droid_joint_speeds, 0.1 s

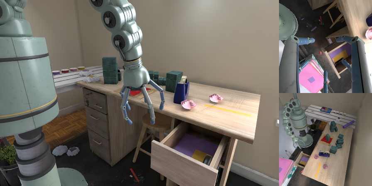R joints 37 21 31 17 -14 12 -4, 286 -459 245, 28 -1 -96, 15 -99 6, 127, tips 0 -70 191, 67 -22 191, 41 57 191, -41 57 191, -67 -22 191. Torso joints 225. Camera -151 -786 523, 74 58 -34, 62 -78 0

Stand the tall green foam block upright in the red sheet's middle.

[0.29, 0.30, -0.17, -0.25, 1.29, 0.22, -1.31, 0.30, 0.000, 0.000, 0.000, 0.000, 0.000, 0.000, 0.000, 0.000, 0.000, 0.000, 0.000, 0.000, 0.000, 0.000, 0.000, -0.003]
